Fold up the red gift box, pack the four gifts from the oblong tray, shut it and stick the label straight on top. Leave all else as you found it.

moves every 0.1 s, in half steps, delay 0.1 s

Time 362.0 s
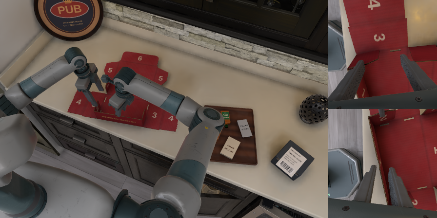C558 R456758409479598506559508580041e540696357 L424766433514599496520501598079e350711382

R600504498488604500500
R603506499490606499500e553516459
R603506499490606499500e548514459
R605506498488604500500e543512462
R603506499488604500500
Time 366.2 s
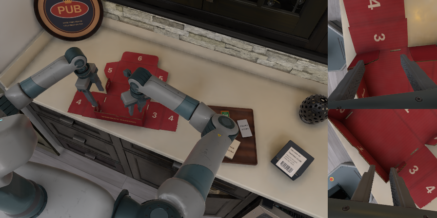C558 R468758409482598507583511555032e548697353 L424766433513599496520501598079e350711382

R393522501518402504500
R398544503518416504500
R415564504515436503500
R440572504510462501500
R464568505505484502468
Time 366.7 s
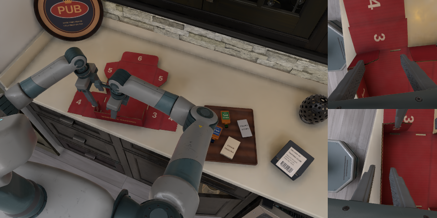C558 R445764409477597504526502596032e532698360 L424766433514599496520501598079e350711382

R485544502
hold
hold
hold
R501506497
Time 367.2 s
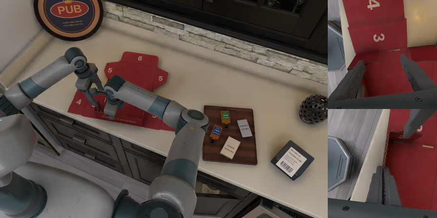C558 R441773410477597505520499598002e527702359 L424766433514599497520501598079e350711382

R499508498 L501514493502500499523
R500514500 L503494505
R500520500 L506474522501500502500
R500522500 L514466554503502505500
L521470587504506507500
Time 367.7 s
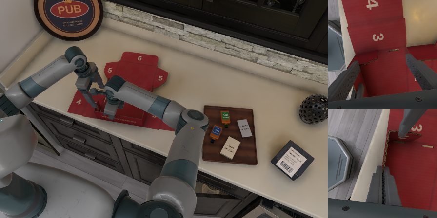C558 R441773410477597505519500598002e527702359 L425765434513599496520501598102e351711383

L525484601503508510500
L523498602503506510500
L516532576504504507500e571472531
L510566547
L503582521
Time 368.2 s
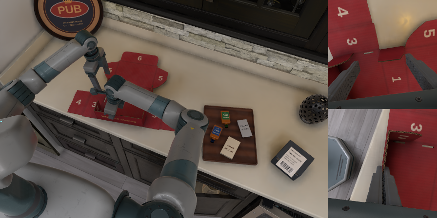C558 R441773410477597505519500598002e526701360 L429763454507600497524501597102e367702393

L500574509503500501494
L500548496
L498522488500500500494
L497498486
L496482484500500500500
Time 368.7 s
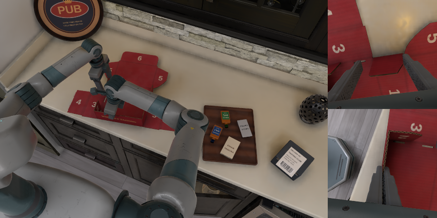C558 R441773410477597505519500598002e526701360 L430776456507600498525500597090e372706391

L494470478
L492464470
L492462461
L492466457497500499497
L489470449
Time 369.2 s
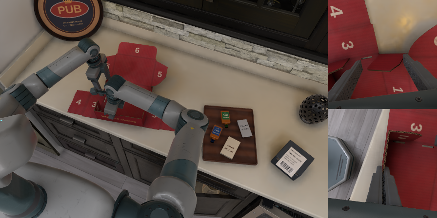C558 R441773410477597505519500598002e526701360 L429770452507600499525499597090e366706390

L485480442495500498500e461506488
L487492436494500497500
L487500436493500495500
L487508441493502495500
L488514447491502496500
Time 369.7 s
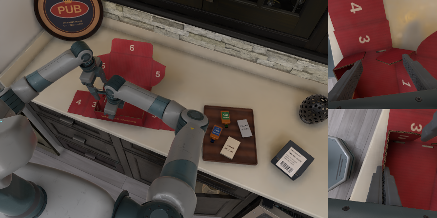C558 R441773410477597505519500598002e526702360 L427764441510600501524497597088e355708386

L492520457491502496500
L493524467492500498492
L495526480
L496526489
L497524495
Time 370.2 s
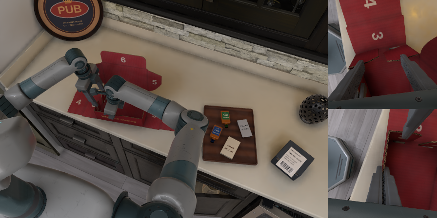C558 R441773410477597505519499598002e526702360 L425765432514599499525498597079e350711382

hold
hold
R499520498 L496522493496500500494
R499516498 L495522491
R499512498 L495522491
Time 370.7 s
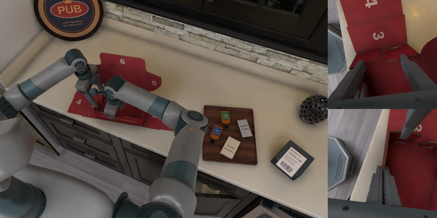C558 R441773410477597506519499598002e526702360 L425766432514599499525498597077e350711382

R500510496500500500524
R501508497
R499506498
hold
R502492499
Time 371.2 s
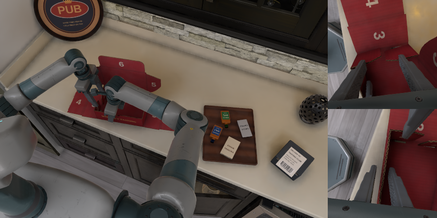C558 R441774410477597504519500598026e526702359 L425766432515599497525499597072e349712381

R511468496e517480506
R525442495500504500500e532468507
R547426494495526498500e548464503
R567426492487554498500
R583440492481578499500
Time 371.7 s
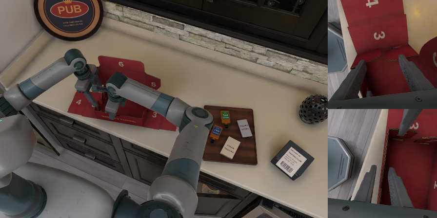C558 R445766410477597505524501597026e531698360 L425766432515599497525499597072e349712381

R591460494481592499540
R598482498484598500540
R600496498486602499540
R602504497487604498518
R601506500488606500500
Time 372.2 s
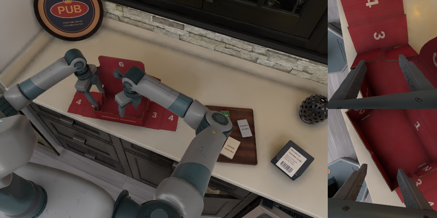C558 R465757409481598507581511558066e546698354 L425766432515599497525499597072e349712381

R601508500490606499500e548516459
R604508501490604499500e543512462
R604508501489604497500e538512465
R604508501488604500500e531514466
R598516502488606500500e523518468
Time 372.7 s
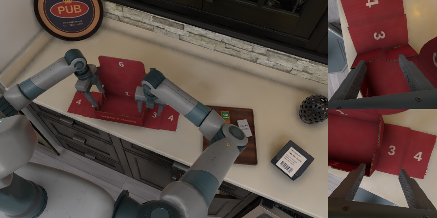C558 R489759409490599511597512478074e557701344 L425766432515599497525499597072e349712381

R596526503490606499500e516520471
R589540507489604497500e505524476
R586552509489604497500
R581560509490604499500
R577562510490604499500
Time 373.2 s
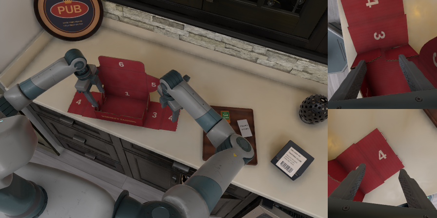C558 R511766410499600506549506413074e560706337 L425766432514599497525499597072e349711381

R569558509492594498500
R560548508494578497500
R537530504496550498500
hold
R503502501
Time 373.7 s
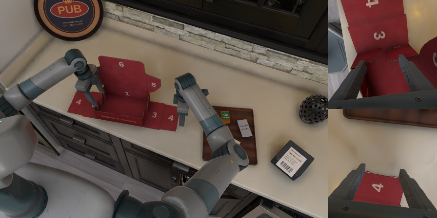C558 R526778412502600499483500401074e558713334 L425766432514599497525499597072e349711381

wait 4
R498498501
hold
hold
hold
R496516500e496500505
R493532499
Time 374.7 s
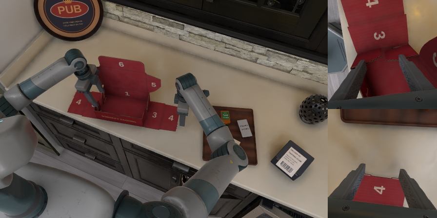C558 R526778413502600500481500402074e557713334 L425766432514599497525499597072e349711381

R493538499
R495530498
R494518501
R492510502
R483506503
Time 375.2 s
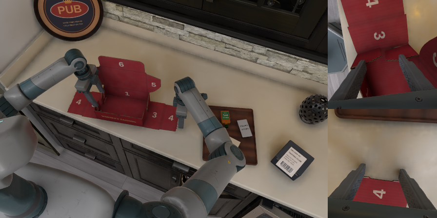C558 R525784413502600500481500402074e556714334 L425766432514599497525499597072e349712381

R472506504
R471504505
R474500503
R480488502
R478472501
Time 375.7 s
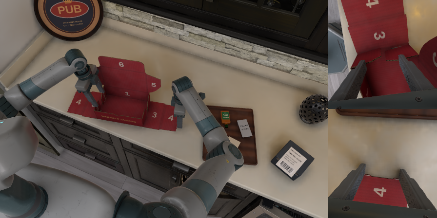C558 R524784413504600499480500402074e554715336 L425766432514599497525499597072e349711381

R472454504
R466446505
R466460505
hold
hold
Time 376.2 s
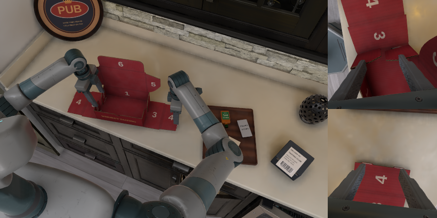C558 R519776414502600500481500402074e554713338 L425766432514599497525499597072e349712381

hold
hold
hold
hold
R511504496
R527510494
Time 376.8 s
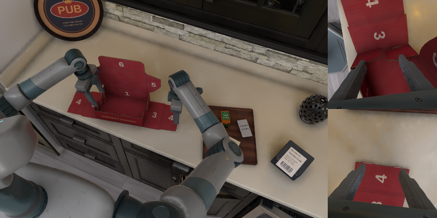C558 R519775414502600500481500402074e554713337 L425766432514599497525499597072e349712381

R535512492
R532514491e517494490
R519524494
R508534498
R497536499
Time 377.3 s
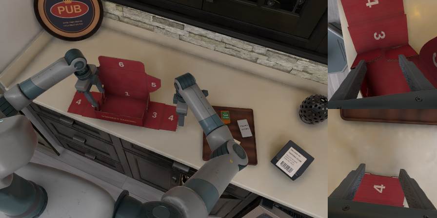C558 R525779413502600499481500402074e557712335 L425766432514599497525499597072e349711381

R494530501
R494518501
R491510500
R480506502
R471504505
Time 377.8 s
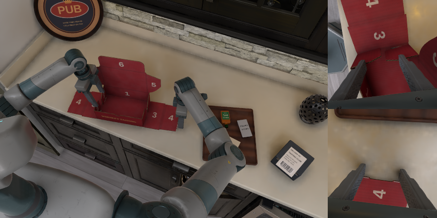C558 R525784413502600500481500402074e556714334 L425766432514599497525499597072e349711381

R470502503
R474498503
R479486503
R477472504
R471454505
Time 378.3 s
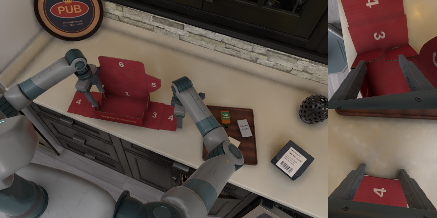C558 R523784413504600499480500402074e554714335 L425766432514599497525499597072e349711381

R466448505
R466460505
hold
hold
hold
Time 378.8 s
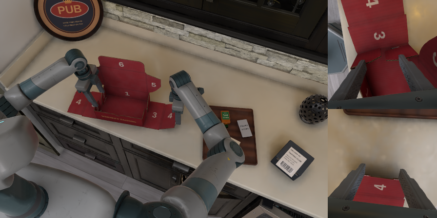C558 R521775413504600499480500402074e555712337 L425766432514599497525499597072e349711381

hold
R470482503
R458466508503498505500
R447468512509494504500
R443488516520488503504e497508495
R446512522547480494500e516530459
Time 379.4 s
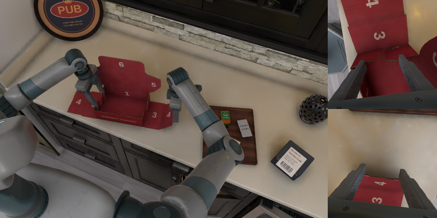C558 R518770414503600501481501402074e554711339 L425766432514599497525499597072e349711381

R452524525572474485512e528550424
R460512523584476478500e533552412
R465488524588480478500e529546417
R464470525586484477506e514546428
R457460526583486476500e492552438
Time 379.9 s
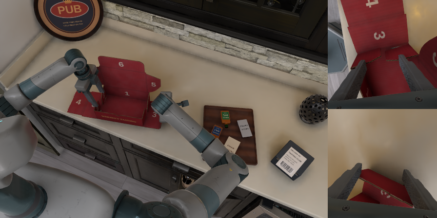C558 R508772420512585551499551414090e559720325 L425766432514599497525499597072e349711381

R445456529569484472500
R431458528549478465500
R418466530525470451504e454506540
R403478536503458432500e449480580
R390498546488448415490e443460606
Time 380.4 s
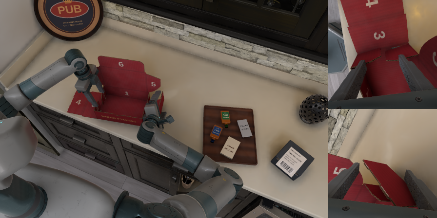C558 R498763426519549585528580447100e554728319 L425766431514599497525499597072e349711382

R392520557482440402500e438450611 L496522498498500501500
R418542558476438401479e452440598
R445560554470436407500e469434584
R479568537470446427480e489444557
R503566526475462459500
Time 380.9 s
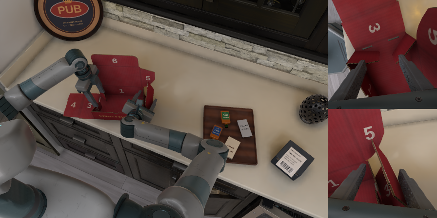C558 R483764434521548585591522465073e543715342 L425765431514599497525499597072e350711382

R517554513482480485490
R503530510490492499472
R494522506495496503460 L496516498
R474516503498496505470
hold
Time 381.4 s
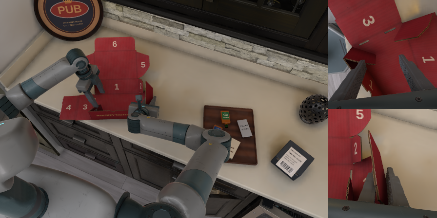C558 R488772438519554582598497479017e546709346 L425767431512599495525502597073e350711382

R471512498
hold
hold
hold
R482500492500500504531
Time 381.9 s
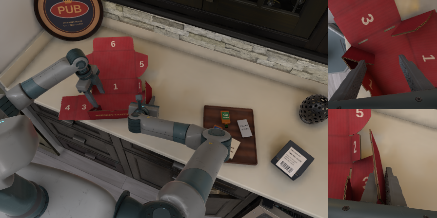C558 R487773438517555582598497481013e546709346 L425767431513599495525502597072e350711382

R486490487
R490466471500502504500
R501438458499498503488e535474496
R493424447492476493500e558440504
R481422446481450483500e576404512
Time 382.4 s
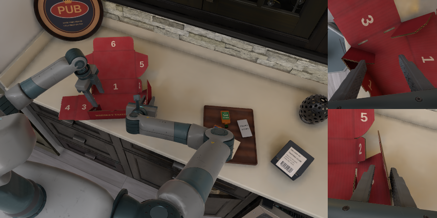C558 R485766433514556582599499483032e549708345 L425767432514599495524502597072e350711382

R470430450472424475500e580370519
R458444455465408471500e569344528
R447466459462400469500e538328543
R438486459461400467500
R439500465464410472500
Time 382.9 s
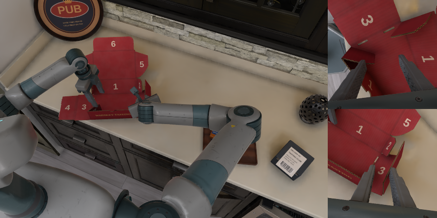C558 R476754422481574565587482546032e564679350 L425767431513599495525501597072e350711382

R445506471467420475500
R450508477472428479500
R456510483475436480500
R461514488478444482500
R461516492480448481500e416474538
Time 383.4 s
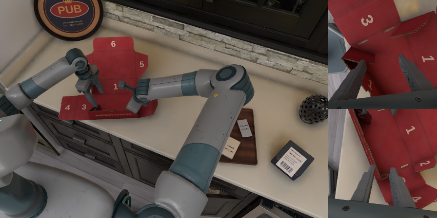C558 R465756417468590529541486590032e551649364 L425767431513599495525501597072e350711382

R460524490478446482500e436534529 Le497504495
R456546491476442482500e431580528
R455564489477444483500e420592525
R464578488485462490500e427586518
R477568492495482496468
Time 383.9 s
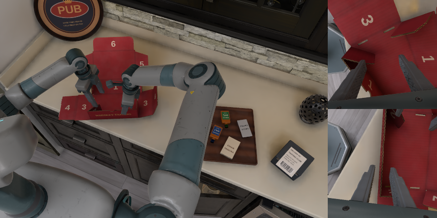C558 R455766416475597501499499600032e533655371 L425767432513599495525502597072e350711382

R492546493
hold
hold
hold
hold
hold
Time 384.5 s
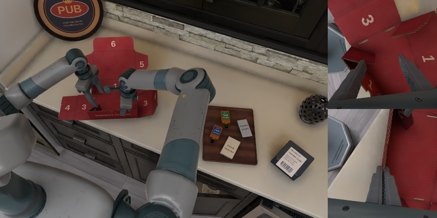C558 R453773415476597499495500600002e527663372 L425767431513599495525502597072e350710382

hold
R501502497 L500492496
R501500497 L499472498504500500526
L499452503
L500446512
R507500492500508500500 L506460522501500502500
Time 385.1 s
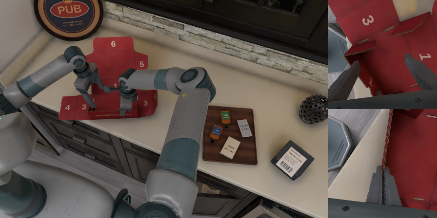C558 R453773415476597499495500600002e527662372 L424762432513599496525500597098e349709382

R512500484500516500500 L510478534502502503500
R518500478500522500500 L515490542500504504500
R523500476498526501500 L516494548503504505500
R524500473497528499500 L517494550503504505500
R522500474497526499500 L515496551503504505500
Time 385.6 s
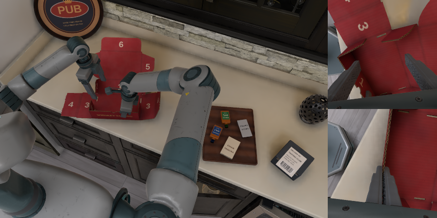C558 R456773412476597503508499600002e530660372 L426758441510599497527500596098e355705387

R519500473498524501500e522498494 L515500551503504505500
R518502476498524501500e529512490 L513508548503504505500e548480528
R512506481498518501500e518522492 L513522539
R507512489e512526493 L510532529
R504514491 L507540517
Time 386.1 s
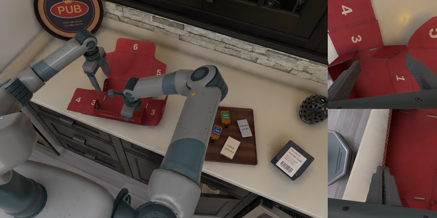C558 R459773409477597507523499597002e535658370 L429760452507600497530500595098e364701393

R504514491 L503538510
L502522508
hold
hold
hold
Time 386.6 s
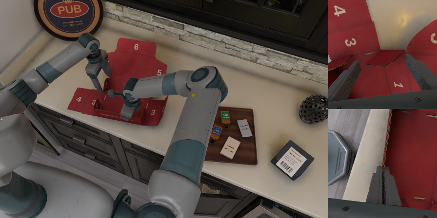C558 R459773409477597507523498597002e535659370 L430766455507600498530500595098e368703393

R502514496497500502500 L495502496500496500500
R500516500497498502500 L491508492500494500497
L490510490
R500516500498498501500 L494506485500498500495
L493496476
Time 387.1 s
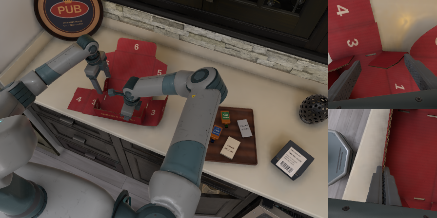C558 R459773409477597506522500597002e535659370 L429768453507600498527500596090e366704392

L491486464
L489484451499500498500
L487486441497500495495
R499516498 L486494434496500493500
L486502434494500494497
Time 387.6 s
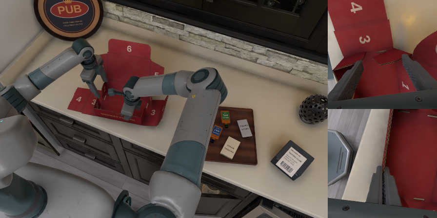C558 R459773409477597505522500598002e535660370 L426765444509600499527499596086e359706388

L488508447
L492510465496500498495
L495514482497500499500
L499518489
L498518492
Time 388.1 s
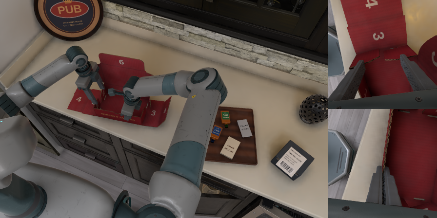C558 R459773409477597505522500598002e535660370 L425766436512599498527499596078e351710383

hold
hold
R499514498 L498516492497500502497
R499510498
R499504498500500500516 L498516492498500501500
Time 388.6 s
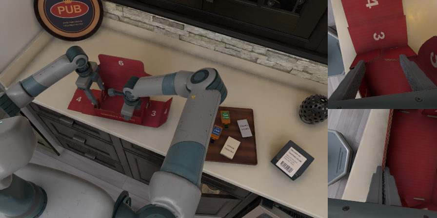C558 R459773409477597505522500598002e535660370 L424766435512599497527499596075e351710383

R499502498
hold
hold
R501490497
R505464497
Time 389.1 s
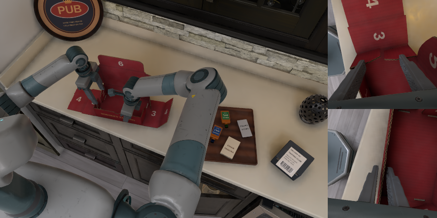C558 R459774409477597505522500598018e535660370 L424766435512599497527500596075e351710383

R512436498501504502500e520452495
R531422503504526502500e539436487 Le505500497
R552430507505550504500e553440479
R567452513507574505500e579494465 Le504508500
R574468518508588507500e596554450
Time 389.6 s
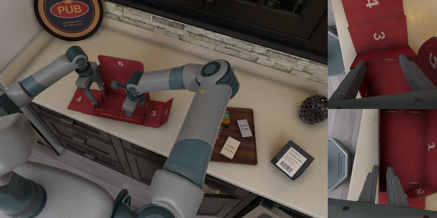C558 R465760410477597512541498591018e541649368 L424766435512599497527500596075e351710383

R579486526510598506500e586582449
R582500536511606507500e560574459
R580510544513610507500e530554476
R578516548513612507500
R571520549513606507500
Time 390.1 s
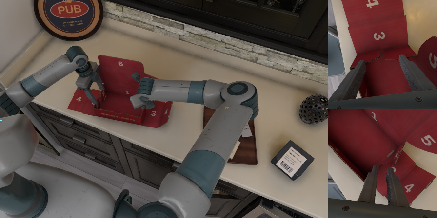C558 R483759418491594534594496534018e558661359 L424766435512599497527500596075e351710383

R567530549511598507500
R548550544507570505500e474558503
R524568539505538502500e464554509
R486562528e453546515
R451538519e444532523
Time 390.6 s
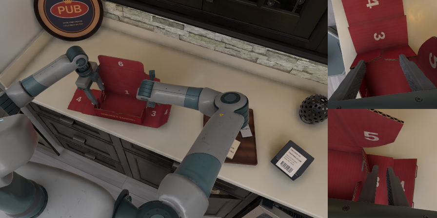C558 R494769428509591539598500478018e554674358 L424766435512599497527500596075e351710383

R426514512e438518528
R420502509500498500500e434510530
R428500515
R440498527
R454500537
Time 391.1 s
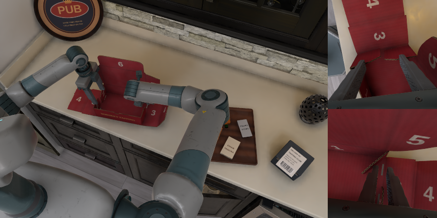C558 R479773432509591539598499478018e541678364 L424766435512599497527500596074e351710383

R469498543
R483498535
R493496520
R502482496
R509460474
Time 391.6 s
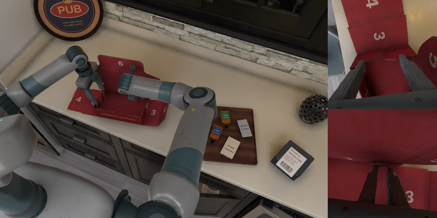C558 R473772439509592539598499478018e532680367 L424766435512599497526500596075e351710383

R521434456e549458493
R531414446501502502540e563442490
R546414447502518508540
R560432448501542518540
R574452451502566529525
